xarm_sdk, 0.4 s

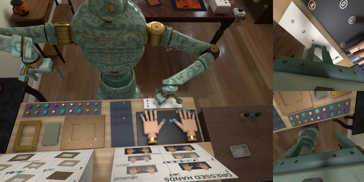R 358 -294 1032, -2 1 -100, 1 -100 -1, 110. L 399 298 808, -1 0 -100, 57 -82 -1, 24. Base. Camera 784 75 1682, -47 7 -88, 5 100 5
right.set_servo_cartesian([358.0, -293.9, 1031.9, -179.5, 0.9, 0.8])
right.set_gripper_position(850)
left.set_servo_cartesian([399.1, 297.6, 808.0, -179.6, 0.1, 34.6])
left.set_gripper_position(186)
base.move(0.0, 0.0, 0.0)

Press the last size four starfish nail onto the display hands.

right.set_servo_cartesian([358.1, -293.9, 1031.9, -179.5, 0.9, 0.8])
left.set_servo_cartesian([397.9, 298.4, 800.8, -179.8, 0.0, 35.8])
base.move(0.1, 0.1, 0.0)
